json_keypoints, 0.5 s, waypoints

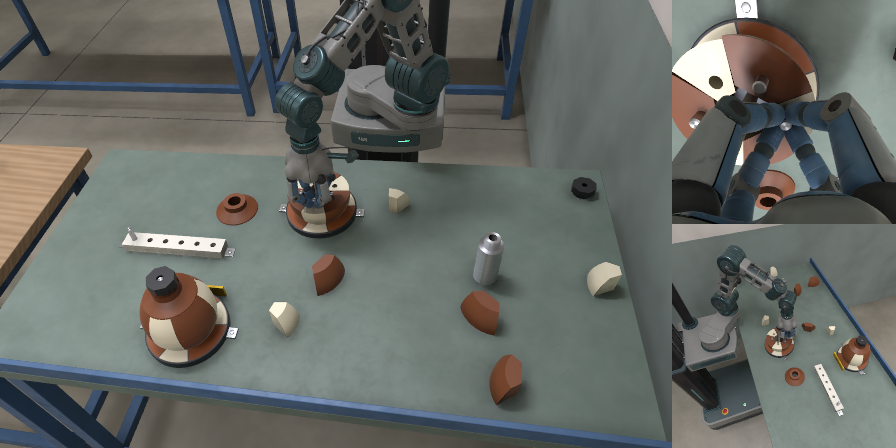R 440 -92 939, -1 -1 -100, 71 -70 0, 7, tips 0 -12 157, 15 0 157, 0 14 157, -12 0 158. Base. Camera 1253 166 1785, -65 -17 -74, -16 98 -9
{"arm": {"points": [441.2, -91.6, 1058.7, 430.2, -82.8, 938.8, 449.6, -102.0, 938.7], "thumb": [0.0, -12.3, 157.4], "index": [14.5, 0.0, 156.7], "middle": [0.0, 14.0, 157.3], "ring": [-12.2, 0.0, 157.6]}, "base": [0.0, 0.0, 0.000]}

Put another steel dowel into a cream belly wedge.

{"arm": {"points": [442.1, -92.2, 1068.7, 425.7, -78.0, 948.8, 455.9, -107.9, 948.7], "thumb": [0.0, -20.6, 157.6], "index": [20.9, 0.0, 156.9], "middle": [0.0, 20.3, 157.4], "ring": [-20.6, 0.0, 157.6]}}
